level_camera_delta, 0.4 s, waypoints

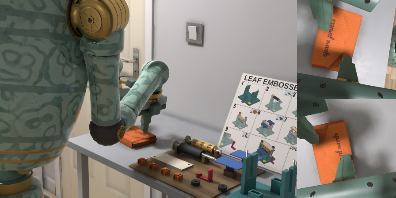R -9 511 1481, -15 94 29, 81 -6 59, 0. L -98 513 1498, 15 94 -30, -79 -7 -61, 0. Camera 558, 0 27 96, 100 -1 0

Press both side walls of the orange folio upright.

R530505440473503489500 L510500570527505511501
